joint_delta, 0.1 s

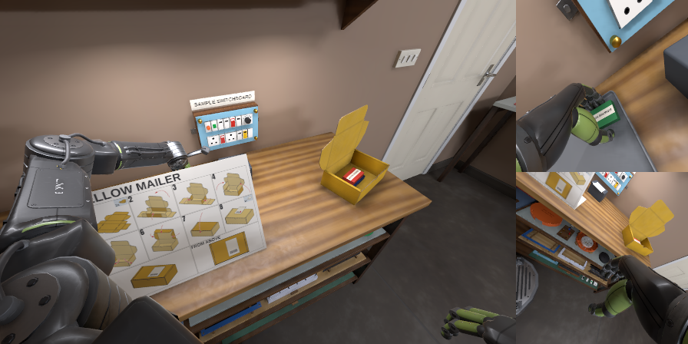R joints 51 89 -61 137 82 -45 -1, 330 -236 132, 1 1 -100, 64 77 2, 63, tips 15 8 125, 21 86 125, 4 86 125, -13 86 121, -27 88 109. L joints 91 72 -123 70 59 -43 79, 484 632 23, 0 0 -100, -57 -82 0, 55, tips 15 -12 124, 21 -81 125, 4 -82 125, -13 -83 122, -27 -85 109. Torso joints 453. Base. Head 31 40. Camera 94 45 591, 65 40 -64, 52 -85 0

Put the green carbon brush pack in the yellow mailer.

R500500500499500500500501t500500500i500500500m500500500r500500500 L496496500494503504499487t500491500i500509500m500509500r500509500l500510500 B500500500
